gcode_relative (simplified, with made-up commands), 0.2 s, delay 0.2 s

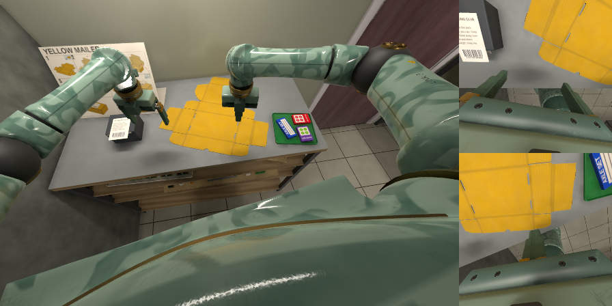R 473 -167 179, 0 0 -100, -35 -94 0, 0. L 557 145 176, -1 0 -100, -35 -94 1, 110. Base. Camera 107 -19 638, 45 -14 -88, -30 -96 0

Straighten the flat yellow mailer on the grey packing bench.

T1 G91 G1 X0.1 Y0.2 Z-18.5 A0.0 B0.0 C0.0 S0.3
T2 G91 G1 X0.2 Y0.3 Z-18.2
